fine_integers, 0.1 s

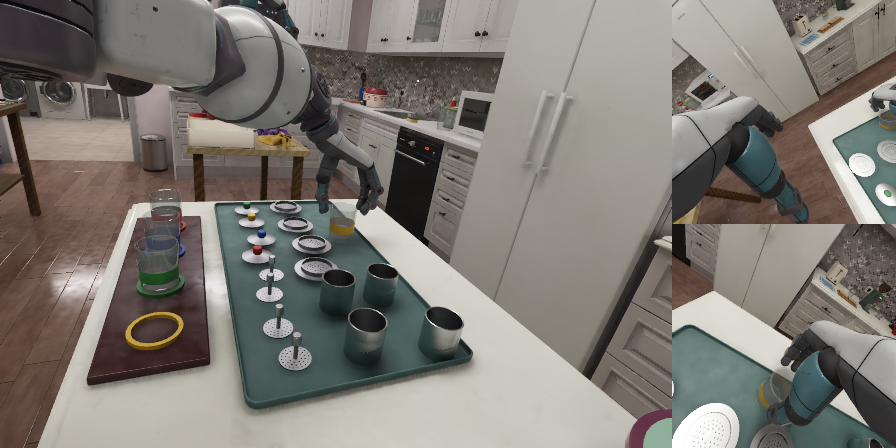R 937 -124 83, 0 0 -100, 100 -4 0, 69, tips 21 13 154, 30 102 155, 6 103 155. L 818 189 384, 0 0 -100, -100 0 0, 119, tips 22 14 152, 30 -130 154, 6 -130 154. Camera 607 -798 353, 39 83 -39, 92 -38 11
93713,-12413,8336,-22682,-21732,-73,6870,2130,1339,15360,2976,10246,15486,567,10250,15486,81824,18896,38377,-22191,22213,-3,11900,2155,1361,15192,2991,-12960,15360,582,-13012,15448

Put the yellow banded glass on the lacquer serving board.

93730,-12431,6594,-22690,-21742,-95,6803,2118,1353,15360,2978,10226,15485,566,10140,15484,81853,18892,38361,-22192,22215,0,11900,2155,1361,15192,2991,-12960,15360,582,-13011,15448
